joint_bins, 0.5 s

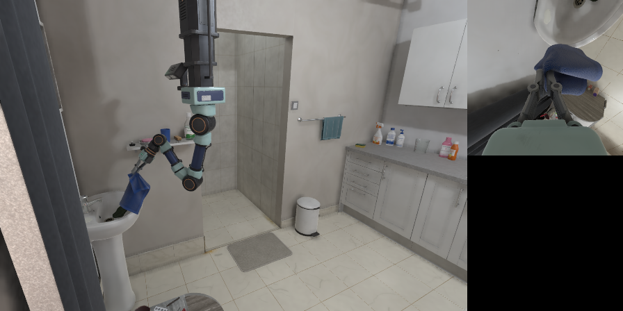R joints -37 7 140 25 -110 48, 261 316 1149, 18 64 -74, 17 -76 -62, 4. Torso joints 390. Base. Camera -1069 596 1630, 76 -57 -30, -60 -80 0

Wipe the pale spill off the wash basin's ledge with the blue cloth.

128 128 128 128 129 128 0 92 128 128 128
